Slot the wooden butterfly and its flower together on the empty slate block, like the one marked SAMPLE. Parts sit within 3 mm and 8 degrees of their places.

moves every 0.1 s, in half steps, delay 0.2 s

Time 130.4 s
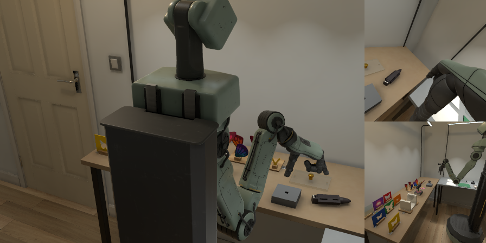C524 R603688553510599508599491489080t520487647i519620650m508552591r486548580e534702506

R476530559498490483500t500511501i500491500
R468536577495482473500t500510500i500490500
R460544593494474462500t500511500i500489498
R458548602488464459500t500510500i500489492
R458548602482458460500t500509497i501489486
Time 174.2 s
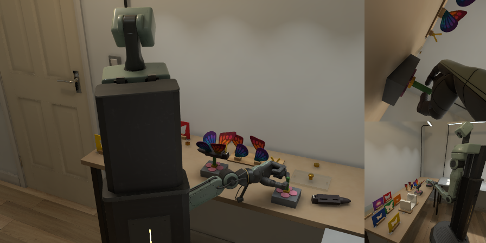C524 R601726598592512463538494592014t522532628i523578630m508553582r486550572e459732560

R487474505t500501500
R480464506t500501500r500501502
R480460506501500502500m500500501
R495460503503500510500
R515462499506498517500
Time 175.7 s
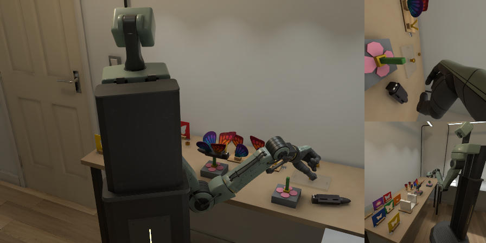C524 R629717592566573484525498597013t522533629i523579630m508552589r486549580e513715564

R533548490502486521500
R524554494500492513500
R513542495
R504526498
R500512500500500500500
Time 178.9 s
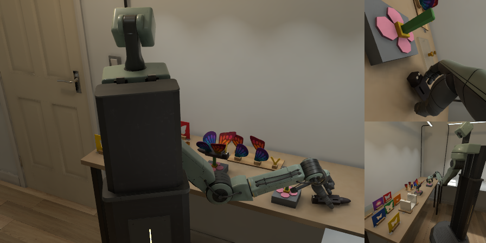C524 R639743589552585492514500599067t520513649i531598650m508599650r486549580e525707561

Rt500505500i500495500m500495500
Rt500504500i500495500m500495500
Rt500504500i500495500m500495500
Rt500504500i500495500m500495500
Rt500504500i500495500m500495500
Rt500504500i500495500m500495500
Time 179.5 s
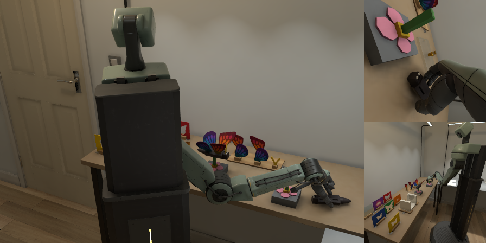C524 R639743589552585492514500599053t520519649i531591650m508591650r486549580e525707561

Rt500504500i500495500m500495500
Rt500505500i500495500m500495500
Rt499500500i500495500m500500499
Rt500509498i500497499m500496498r500500499
Rt501520496i499493498m500491497r500500496
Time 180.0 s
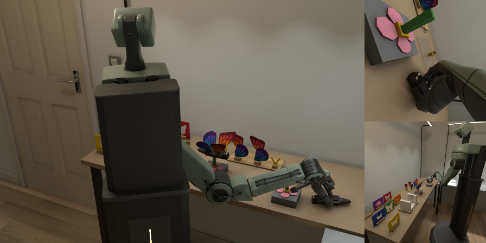C524 R639743589552585492514500599044t520522649i531585650m508585650r486549580e525707561

Rt503530493i498489497m500487496
Ri498487497m499486496r500500496
Rt503528493i498485496m499485495r500500497
R498496501r500500497
R496488500m500486496r500501497
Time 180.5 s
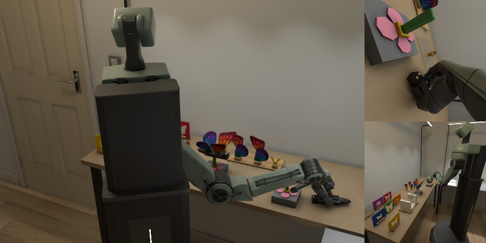C524 R639743589552585492514500599040t520525648i531584650m508585649r486549575e525707561

R494478501
R496472500m500489497r500501497
R496470500
R494474501r500501497
R496480502
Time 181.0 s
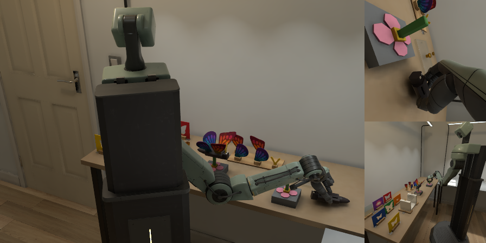C524 R638738589552585492514500599039t520525648i531584650m508582649r486550571e525707561

R498490501
Rt502527493r500501498
hold
hold
R500498500
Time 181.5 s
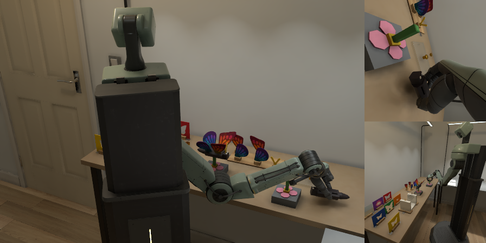C524 R638734589552585492514500599039t520525648i531584650m507582649r486551567e525706561

R500492500e500494500
R500484500e500484500
R500474500e500474500
R498466501e500466500
R498460501e500460500
R500454500e500458500
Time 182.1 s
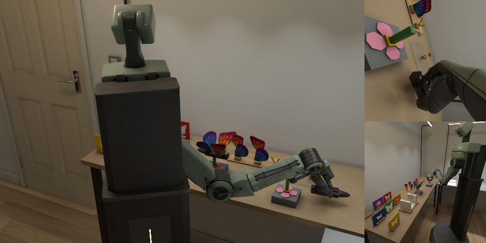C524 R638730589552585492514500599039t520525648i531584650m507582649r486552567e525701561

R500450500e502458499
R499450498e502458499
R499456498e500458500
R500460500e500458500
R498460501e500460500
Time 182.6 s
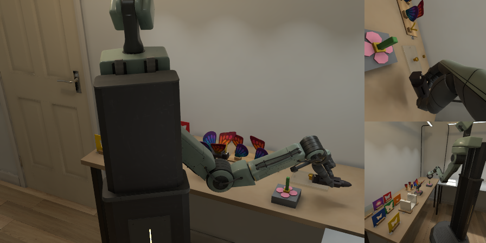C524 R638717589552585492514500599039t520525648i531584650m507582649r486552567e525689561

R498458501e500460500
R500460500e500460500
R500458500e500460500
R500458500e500460500
R500460500e500460500
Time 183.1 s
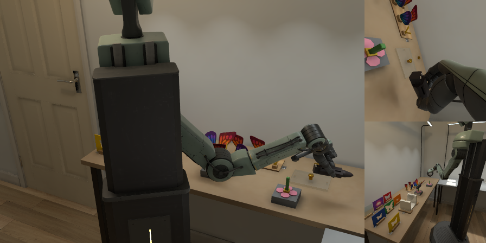C524 R638707589552585492514500599039t520525648i531584650m507582649r486552567e525680561

R500460500e500460500
R500460500e500460500
R498462501e500460500
R498460501e498460501
R500458500e500460500
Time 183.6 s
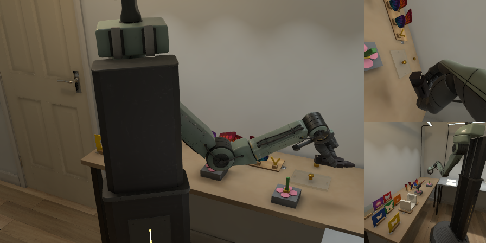C524 R638696589552585492514500599039t520525648i531584650m507582649r486552567e526669561

R499460498e500460500
R499458498e500460500
R500458500e500460500
R500460500e500460500
R498462501e500460500
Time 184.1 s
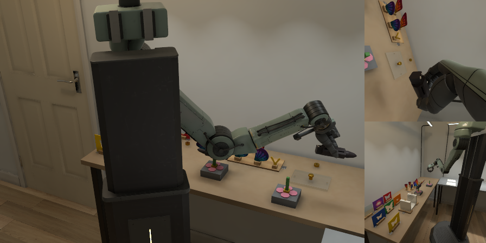C524 R638685589552585492514500599039t520525648i531584650m507582649r486552567e525658561

R498460501e500460500
R500460500e500460500
R500458500e500460500
R500462500e500462500
R500470500e497464499
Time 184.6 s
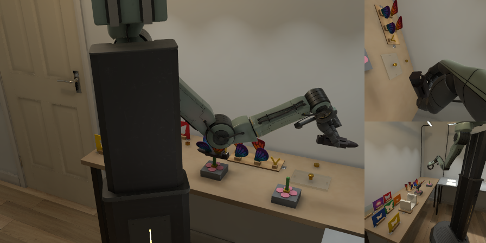C524 R638674589552585492514500599039t520525648i531584650m507582649r486552567e525647561

R497480499e496472500
R497488499e497484499
R500496500
hold
hold
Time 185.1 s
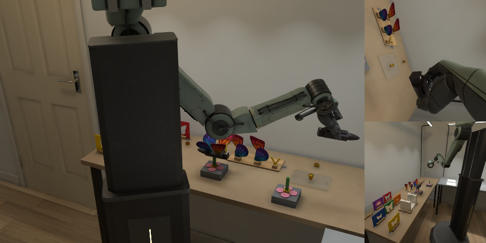C524 R637667589552585492514500599039t520525648i531584650m507582649r486552567e525639561

hold
hold
R490506503500506500500
R482516505501514497500
R471524508500528496500
R463528512501540493500
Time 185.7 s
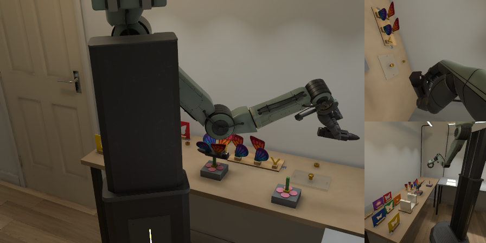C524 R637668590552585491516500599039t520525648i531584650m507582649r486552567e524640561

R454536515503548489500i498484496m500490497
R449540515505552488500
R448538513506552490500
R455536512506548490500
R459536512506544490500
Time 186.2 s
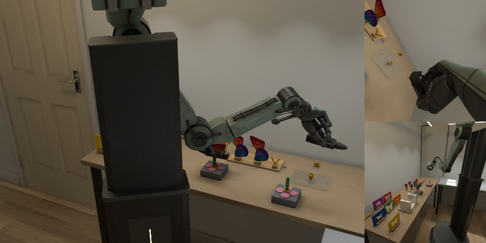C524 R626677592551582474552495586038t519525648i531584650m507582649r486552567e504653566

R461536511506544495500
R463536510507546496500
R465534511508546498500
R467534510507548501500
R469534509506550504500
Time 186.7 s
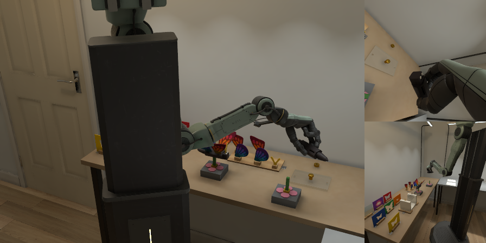C524 R613688594539581457585486551038t519526648i531584650m508583649r486552567e487659571

R471534510505554506500
R474536511506560508500
R477536512505562513500
R480534510504560516500
R487532509503556514500
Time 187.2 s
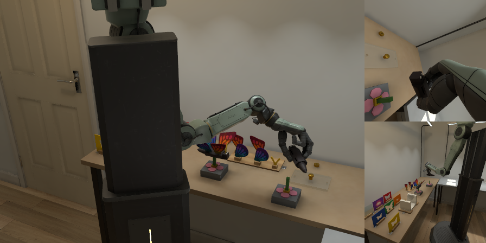C524 R605697596515585450599487507038t519526648i531584650m508583649r486552567e491657578

R492532506500550513500
R496530505499538512500
R496530505500526509500
R497530504
R498526501501502502500
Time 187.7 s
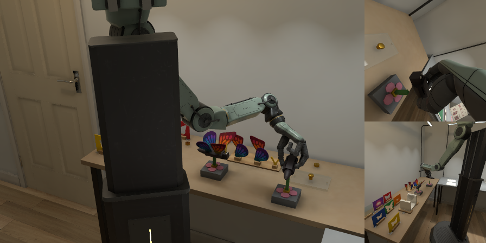C524 R600707598478585452590499457038t519526648i531584650m508583649r486552567e511643592

R498514501
hold
hold
hold
hold
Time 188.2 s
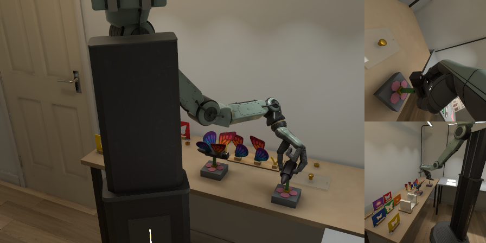C524 R599711599475585453589501454038t519526648i531584650m508583649r486552567e513641593

R500484500
R498470501
R489468514503498496500
R475470531504492491500
R458472546506488486500
R445474560506484481500
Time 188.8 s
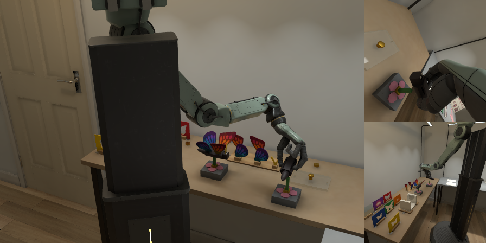C524 R598706601478586454590499456038t519526648i531584650m508583649r486552567e508645592

R433476575507478478500
R419476587508470476500
R415478593503468485500
R418484594495472498500
R432488587492480506500
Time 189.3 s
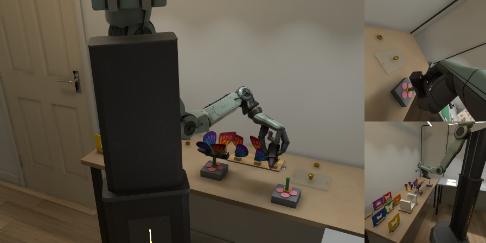C524 R581699621505591459596484476038t519526648i531584650m508583649r486552567e485656588

R446492575495488507500
R461492556
R474492536
R487494518501500502500
R496498505t503527493i498483495
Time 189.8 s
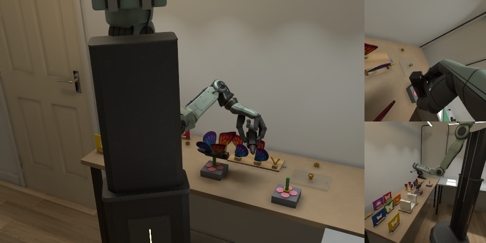C524 R566696640508589455598485489038t519526648i531584650m508583649r486552567e482655595

hold
hold
hold
B500500497
B500500489
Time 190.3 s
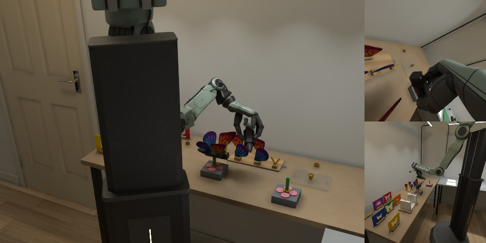C524 R565696642508589456598486489038t519526648i531584650m508583649r486552567e482655595

B500500479
B500500469
B500500461
R502500499 B500500454
Rm501491498 B500500447
